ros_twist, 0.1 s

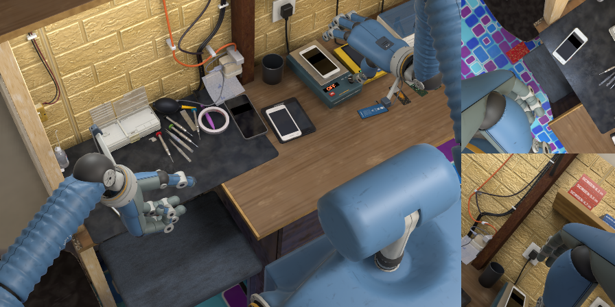R 722 -469 219, 58 -2 -82, 81 17 57, 122, tips 26 1 198, 37 149 199, 7 149 200, -22 150 194. L 500 180 290, -1 -88 -47, 0 -47 88, 58, tips 26 -33 198, 42 -117 200, 11 -116 200, -18 -64 107. Camera -304 470 1626, 51 -28 -81, -50 -87 -2

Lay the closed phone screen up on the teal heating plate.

finished: true
